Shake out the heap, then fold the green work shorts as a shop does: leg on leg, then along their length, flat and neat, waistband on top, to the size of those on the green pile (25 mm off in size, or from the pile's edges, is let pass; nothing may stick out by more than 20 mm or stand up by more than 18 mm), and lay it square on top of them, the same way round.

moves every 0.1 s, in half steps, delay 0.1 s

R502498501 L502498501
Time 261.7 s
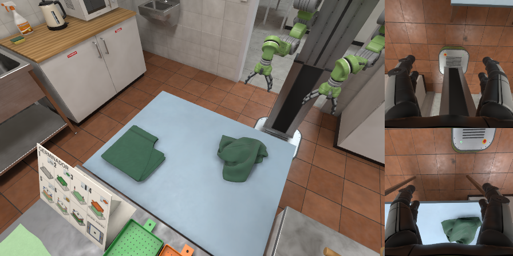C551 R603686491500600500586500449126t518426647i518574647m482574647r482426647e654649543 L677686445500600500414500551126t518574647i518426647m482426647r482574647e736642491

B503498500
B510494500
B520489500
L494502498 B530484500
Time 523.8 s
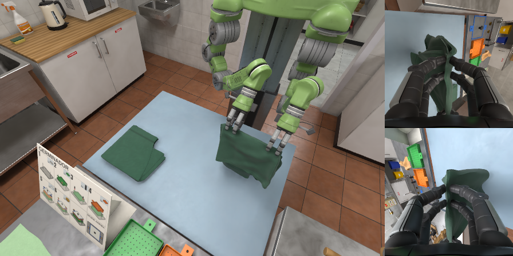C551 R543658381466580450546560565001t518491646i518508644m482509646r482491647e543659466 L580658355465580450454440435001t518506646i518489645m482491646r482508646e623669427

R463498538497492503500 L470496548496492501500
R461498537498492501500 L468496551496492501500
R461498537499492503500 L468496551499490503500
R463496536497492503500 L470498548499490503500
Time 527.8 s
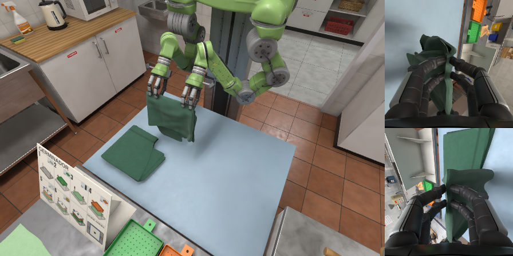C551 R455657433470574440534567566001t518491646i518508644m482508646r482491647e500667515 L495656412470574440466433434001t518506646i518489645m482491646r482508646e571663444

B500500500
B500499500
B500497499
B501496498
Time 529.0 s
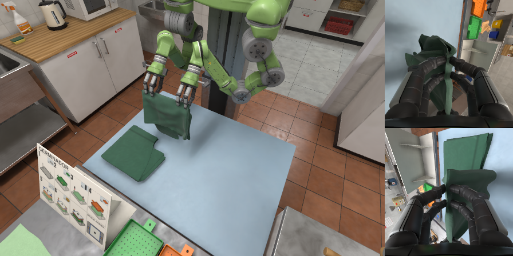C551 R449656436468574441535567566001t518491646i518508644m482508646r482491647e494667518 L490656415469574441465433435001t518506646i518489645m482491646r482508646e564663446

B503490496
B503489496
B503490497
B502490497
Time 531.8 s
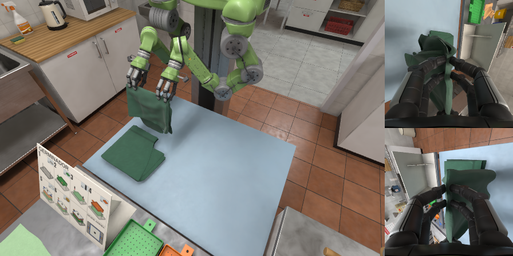C551 R428656447466574443538567564001t518491646i518508644m482508646r482491647e477667527 L467656424466574442462433436001t518506646i518489645m482491646r482508646e543663452

hold
hold
hold
hold
hold
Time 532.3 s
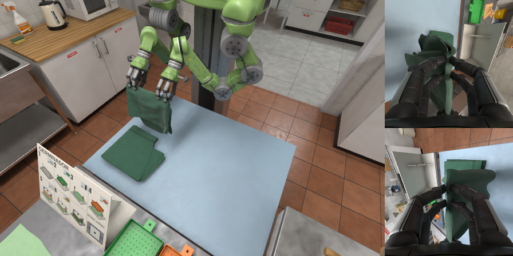C551 R428656447466574443538567564001t518491646i518508644m482508646r482491647e477667527 L467656424466574442462433436001t518506646i518489645m482491646r482508646e543663452

hold
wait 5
R500502500 L500502500
R496514500504500500500 L496514500503500498500
R490528504507500496500 L489528502507500496500
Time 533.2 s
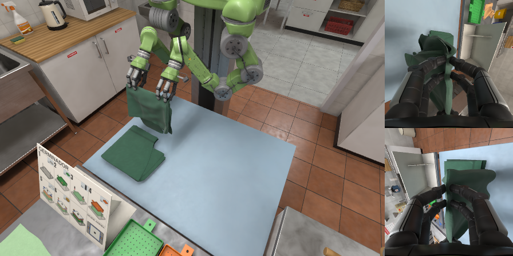C551 R428657447466575443538567564001t518491646i518508644m482508646r482491647e477667527 L467657424466574443462433436001t518506646i518489645m482491646r482508646e543664452

R488536503507502496500 L487536501507500496500
R487538501507502496500 L487538501507500496500
R488538503508500495500 L487538501510500496500
R487536501508500495500 L487536498510502496500
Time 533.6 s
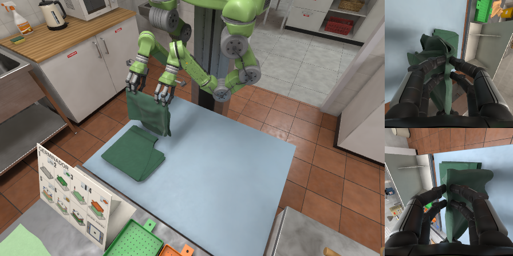C551 R425665448468579447541562567001t518492646i518508644m482508646r482491647e478668526 L464665425469579447459438432001t518506646i518489645m482491646r482508646e541667452

R485530488507500496500 L485530488507502496500
R484526475507500496500 L484526475507500496500
R481526469508500497500 L482526467507500496500
R480526468508500497500 L482526467507500496500
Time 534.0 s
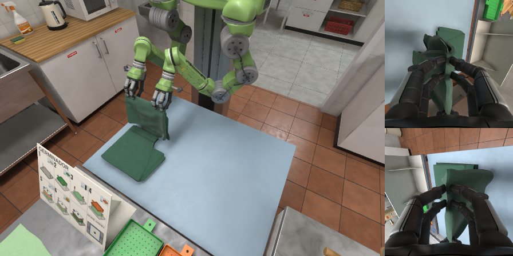C551 R422672444471583452543556571001t518492646i518508644m482508646r482491647e474669521 L460672421471583452457444429001t518506646i518489645m482490646r482508646e537669452

R483524468507500496500 L483524468507500496500
R484522470507500496500 L483522468506500499500
R484524470505500497500 L483522468506500499500
R483524468505500497500 L483524468507500496500
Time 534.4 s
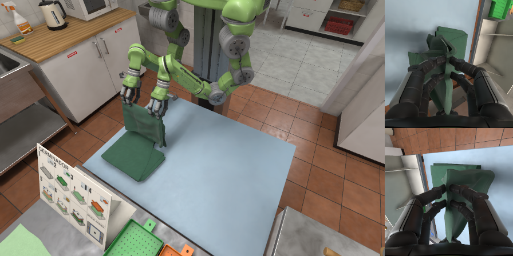C551 R417678437474586457544550574001t518492646i518508644m482508646r482491647e469670514 L456678414474586456456449426001t518506646i518489645m482490646r482508646e532670450

R482528467507500496500 L482528467507500496500
R481530465508500495500 L481530465507500496500
R480532463507500496500 L481532465507500496500
R478530464507500496500 L480532463507500496500
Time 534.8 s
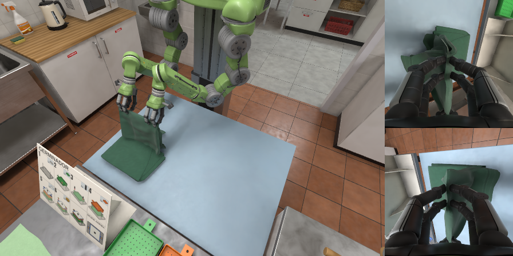C551 R413684430477589462546545577001t518492646i518508644m482508646r482491647e464670506 L452684406477589461454455423001t518506645i518489645m482490646r482508646e527671447

R479530466507500496500 L480532463508500497500
R481530465507500496500 L481530465508502497500
R481532465507500496500 L481532465507502496500
R480532463508500497500 L482532464507500496500
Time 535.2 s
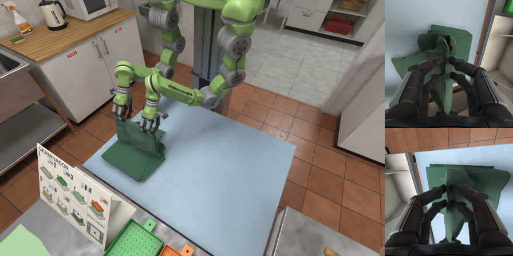C551 R407693421481593468548538579001t518492646i518508644m482509646r482491647e458670498 L446693398480592467452462421001t518506645i518488645m482490646r482508646e522671443

R480532463508500497500 L481532462508500495500
R480528468507502496500 L482528467507500496500
R488516481 L489516479503500498500
hold
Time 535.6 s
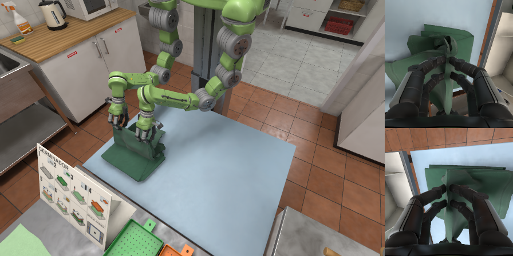C551 R404699414483595473549532581001t518492646i518508644m482509646r482491647e454669491 L442699391484595472451468419001t518505645i518488645m482490646r482508646e517670438

hold
hold
hold
R500500500
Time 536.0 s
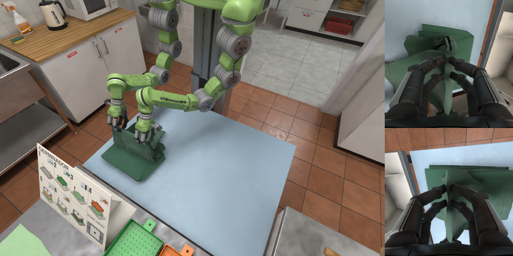C551 R404699415483594472549533581001t518492646i518508644m482509646r482491647e454669491 L443699391483594472451467419001t518505645i518488645m482490646r482508646e517670438

L500500500
hold
hold
hold
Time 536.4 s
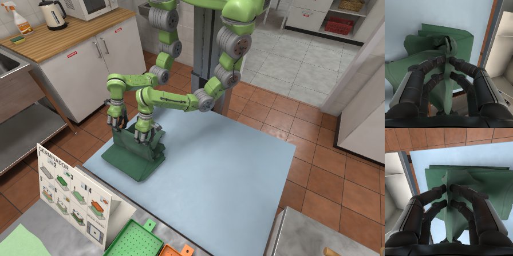C551 R403699414483594472549533581001t518492646i518508644m482509646r482491647e454669491 L442699391483595472451467419001t518505645i518488645m482490646r482508646e517670438

hold
hold
hold
hold
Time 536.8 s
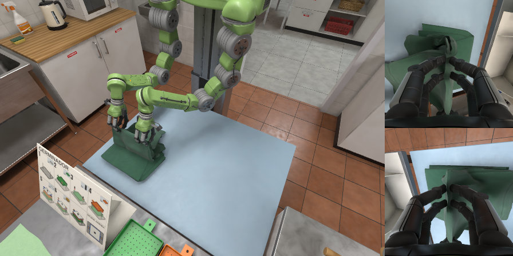C551 R403699414483594472549533581001t518492646i518508644m482509646r482491647e454669491 L442699391483594472451467419001t518505645i518488645m482490646r482508646e517670438

hold
hold
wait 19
R494510487503500498500 L494510487503500498500
R486520473505500497500 L486522473505500497500
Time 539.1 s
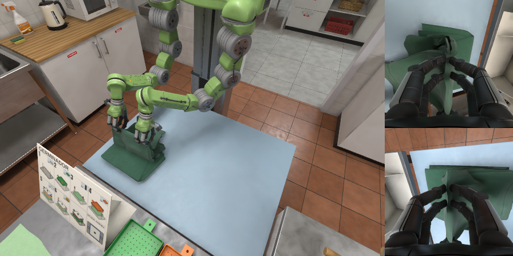C551 R403699414483595472549533581001t518492646i518508644m482509646r482491647e453669490 L442699391483595472451468419001t518505645i518488645m482490646r482508646e516670438

R482526467507500496500 L482526467507500496500
R482526467507500496500 L482526467508500497500
R481524469505500497500 L483524468506500499500
R484522470505500497500 L485524469505500497500
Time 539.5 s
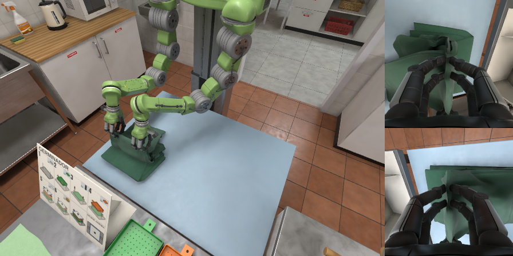C551 R399705407486596477550527582000t518492646i518508644m482509646r482491647e448667482 L438705384486596477450473417001t518505645i518488646m482490646r482508646e511668433

R485522472505500497500 L484524470505500497500
R484524470505500497500 L483524468505500497500
R481526469505500497500 L483524468506500499500
R483524468505500497500 L483524468506500499500
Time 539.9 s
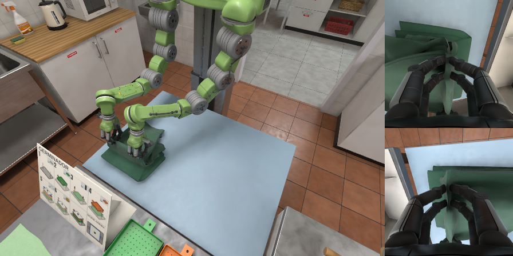C551 R395711400489598482551521583000t518492646i518508644m482509646r482491647e443664474 L434711377489598481450478416001t518505645i518488646m482490646r482508646e505665427

R486520473506500499500 L486522473505500497500
R487516480504500500500 L489518479505500497500
R489516483503500498500 L491516482
R489516483 L491516482503500501500
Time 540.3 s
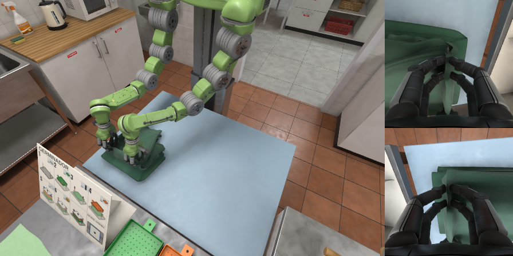C551 R392716395491599486551517584000t518492646i518508644m482509646r482491647e439660468 L431716371492599486449483415001t518505645i518488646m482490646r482508646e500661422

R488516481502500499500 L490518480503500498500
R490518480503500498500 L489516479503500498500
R489518479503500498500 L489516479503500498500
R490516480503500498500 L490516480503500498500
